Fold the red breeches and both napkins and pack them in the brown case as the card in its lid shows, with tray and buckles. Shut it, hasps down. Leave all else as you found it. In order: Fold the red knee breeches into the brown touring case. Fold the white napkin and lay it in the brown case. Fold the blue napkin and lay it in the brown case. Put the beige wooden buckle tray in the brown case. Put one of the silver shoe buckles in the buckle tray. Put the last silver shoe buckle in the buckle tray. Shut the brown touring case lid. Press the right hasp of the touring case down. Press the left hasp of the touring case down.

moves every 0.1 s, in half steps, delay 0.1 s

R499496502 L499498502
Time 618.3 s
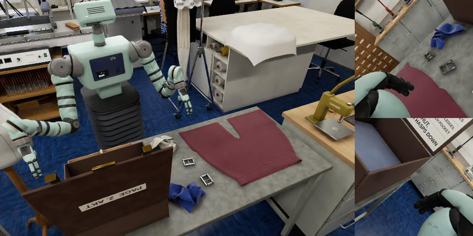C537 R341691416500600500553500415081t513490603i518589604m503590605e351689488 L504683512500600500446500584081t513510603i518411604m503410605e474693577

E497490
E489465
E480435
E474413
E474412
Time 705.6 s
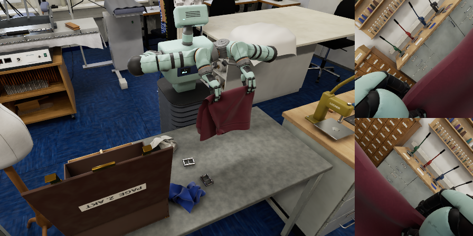C537 R537637467507598483539482410003t514533603i518549604m504549604e450608492 L578637485508598484461518590003t515466603i519450605m504450604e623622557

R501468498e503472505 L502466499e496452513
R500468500e501468504 L502470501e498448514
R499482504e501478502 L499482504e499456510
R499494504500500500500 L499492504e500478506
L499498502
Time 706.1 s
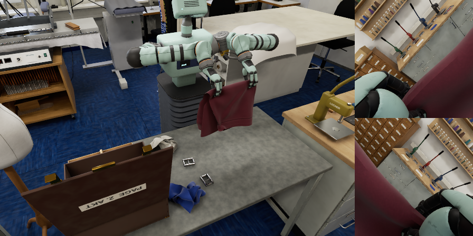C537 R537631467507598483539482410003t514533603i518549604m504549604e450599494 L579631484508598484461518590003t515466603i519450605m504450604e622607561

hold
hold
hold
hold
B500498500
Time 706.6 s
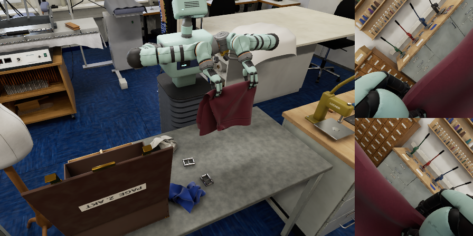C537 R537631466507598484539482409003t514533603i518549604m504549604e450599494 L579632484507598484461518591003t515466603i519450605m504450604e622606561

B500492500
B500483500
B500475501
B500466501
B500458500
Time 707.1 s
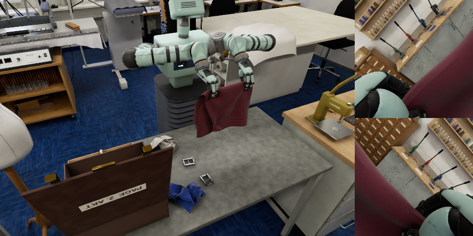C537 R531631463507598483539482410003t514533603i518549604m504549604e444599491 L572632481507598484461518590003t515466603i519450605m504450604e615606558

B500452500
B501446501
B501441501
B500437501
B500434501
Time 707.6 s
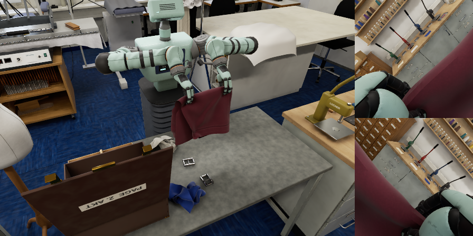C537 R503631452507598484539482410003t514533603i518549604m504549604e419599480 L544631469507598484461518590003t515466603i519450605m504450604e590606548

B501432501
B501431501
B500432501
B500434501
R503496505500500500500 B501437501
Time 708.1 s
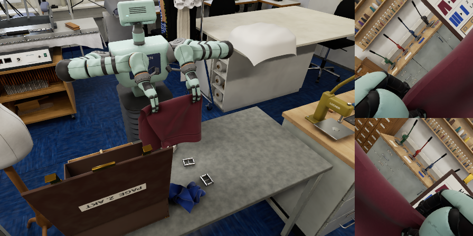C537 R468631436507598484539482410003t514533603i518549604m504549604e385599466 L509631454508598484461518590003t514466603i519450605m504450604e556606534

B501442501
B500447501
B500453501
R504494507 B500459501
B500467501
